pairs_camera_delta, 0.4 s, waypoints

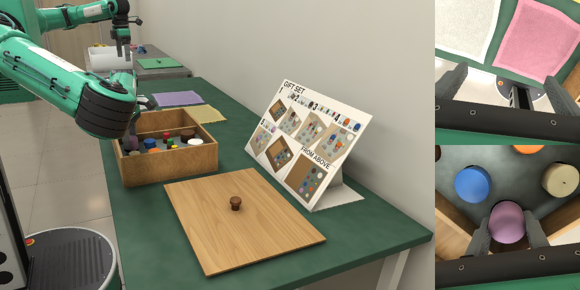R -292 -8 1089, -2 90 43, -15 42 -89, 45. L -423 -401 1471, -1 91 42, 52 37 -77, 110. Base. Camera 544, 1 -91 -42

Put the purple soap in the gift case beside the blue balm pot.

R: position x=-1 y=+8 z=+4 grip=-10 | L: position x=+0 y=+0 z=+0 | base forward=+0 left=+0 turn_left=+0.0
